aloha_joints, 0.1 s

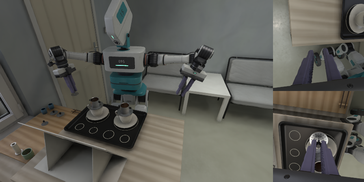R joints 119 61 -98 105 -66 95 -34, 425 -266 984, 3 17 -99, -99 17 0, 12. L joints 122 77 -99 86 -64 108 17, 401 427 1004, 0 -34 -94, 0 -94 34, 24. Torso joints 263. Base. Camera 1139 301 1438, -85 -16 -50, -17 98 -3
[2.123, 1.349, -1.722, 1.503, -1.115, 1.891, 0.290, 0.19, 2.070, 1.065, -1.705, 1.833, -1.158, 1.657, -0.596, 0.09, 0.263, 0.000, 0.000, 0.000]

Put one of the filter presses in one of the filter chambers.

[2.123, 1.350, -1.722, 1.503, -1.114, 1.890, 0.290, 0.19, 2.067, 0.945, -1.667, 1.815, -1.122, 1.637, -0.515, 0.00, 0.263, 0.000, 0.000, 0.000]
